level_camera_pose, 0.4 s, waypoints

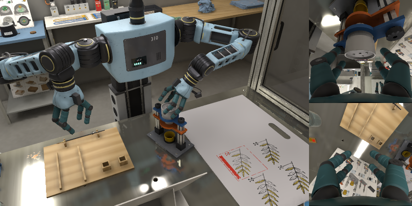R -268 490 606, 0 100 0, 60 0 80, 41, tips 19 -28 131, 19 29 131, -19 29 131, -19 -28 131. L 28 594 826, -64 76 -13, 19 0 -98, 89, tips 18 52 131, 19 -53 131, -19 -46 131, -19 46 131. Base. Camera 794, -2 57 82, 100 4 0
R433622402500600500560500580041t500500500i500500500m500500500r500500500 L507649457436576487519500402089t500500500i500500500m500500500r500500500 B500500500

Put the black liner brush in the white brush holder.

R433622402500600500560500580040r500499500 L507645457436576487519500402084t500498500i500502500m500496500r500504499
